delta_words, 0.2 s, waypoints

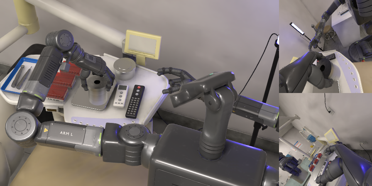R 73 1115 1144, -99 0 -14, -14 0 99, 87, tips 15 -4 125, 24 98 126, 6 98 126, -10 41 65, -22 40 58. L -161 1074 1078, 0 100 -3, -100 0 -7, 59, tips 15 -10 124, 24 -84 126, 6 -84 125, -10 -42 56, -22 -42 51. Camera 1208, -1 72 70, 100 1 0

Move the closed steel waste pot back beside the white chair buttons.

R right 2 tipaway 0 open 1t500500500i500501500m501500500r500499500l500500500 L left 42 down 6 near 21 ccw 3 close 15t501486499i499506500m500507499r500500500l500500500
